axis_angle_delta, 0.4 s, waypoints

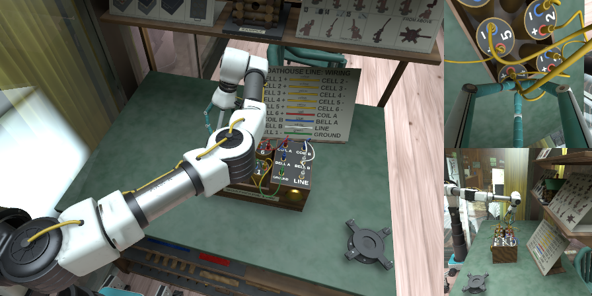R 593 -376 181, -18 19 -96, -56 79 26, 15, tips 0 -14 199, 12 7 199, -13 7 199. Base. Camera -84 -555 992, 60 14 -78, 19 -98 -3

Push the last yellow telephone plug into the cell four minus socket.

position: -0.1 0.1 2.1; rotation: -0.74 -0.67 0.00 15.0; gripper: 2.4; thumb: 0.0 -0.4 0.1; index: 0.4 0.3 0.0; middle: -0.2 0.1 0.0
base: 0.0 0.0 0.0
